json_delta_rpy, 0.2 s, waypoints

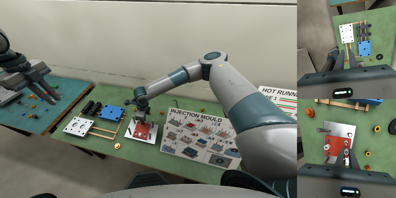R 478 -5 933, 0 0 -100, 94 -33 0, 18. L 477 397 1198, 0 0 -100, 94 -33 0, 17. Base. Camera 134 -5 1542, 67 -7 -74, -10 -100 0

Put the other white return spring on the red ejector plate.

{"right": {"position": {"x": -0.2, "y": -0.9, "z": -9.8}, "grip": 0.00}, "left": {"position": {"x": 2.1, "y": -0.8, "z": 9.7}, "grip": 0.44}, "base": {"forward": 0.0, "left": -0.1, "turn_left": 0.0}}
